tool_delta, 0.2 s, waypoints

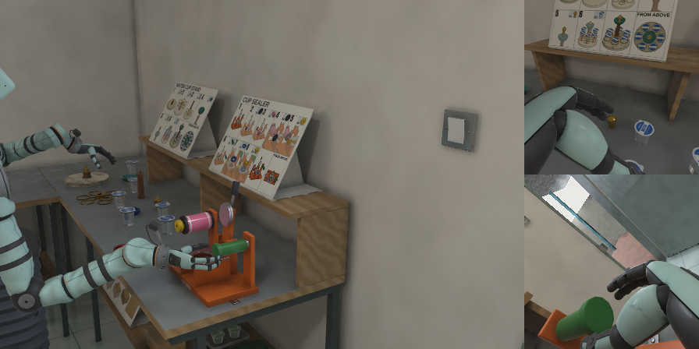R -137 580 1286, 85 -3 53, 53 17 -83, 59, tips 12 4 104, 18 75 106, 3 75 106. L -582 479 1861, 67 70 -22, -31 0 -95, 76, tips 13 5 104, 18 -83 106, 3 -84 105. Base. Camera 731, 0 27 96, 100 0 0

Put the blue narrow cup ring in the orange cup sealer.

R500500482500500500502t500499500i500501500m500501500 L500500500500500500501m500500500
